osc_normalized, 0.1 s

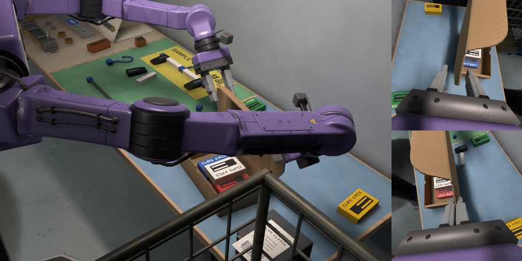R 618 -303 965, -7 64 -77, 99 10 0, 6. L 598 -30 966, 7 -64 -77, -99 -11 0, 44. Base. Camera 149 -969 1632, 29 74 -60, 93 -36 1

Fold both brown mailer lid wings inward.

[0.000, 0.000, 0.000, 0.000, 0.000, 0.000, 0.88, -0.003, 0.000, 0.000, 0.000, 0.002, 0.006, 0.06, 0.000, 0.000, 0.000]
